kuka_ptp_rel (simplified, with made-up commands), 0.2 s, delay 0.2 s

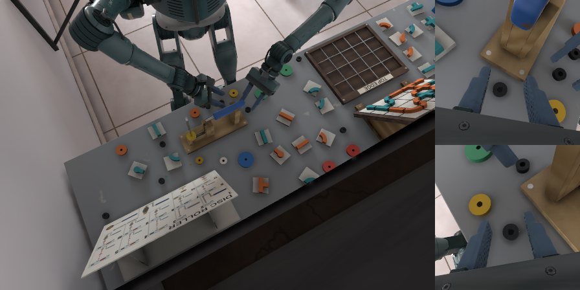R joints 119 12 -146 118 -55 -10 -21, 380 35 31, 12 69 -71, 99 -17 0, 42. L joints 84 65 -102 126 -113 33 15, 430 126 53, 40 -59 -70, -82 -57 1, 43. Torso joints 296. Base. Camera 897 -70 981, -34 5 -94, 21 98 -2

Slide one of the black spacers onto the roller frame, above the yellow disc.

R: PTP_REL {A1 -0.23, A2 -0.03, A3 -0.16, A4 -0.11, A5 0.05, A6 -0.25, A7 0.00}
R: GRIP(34.8)
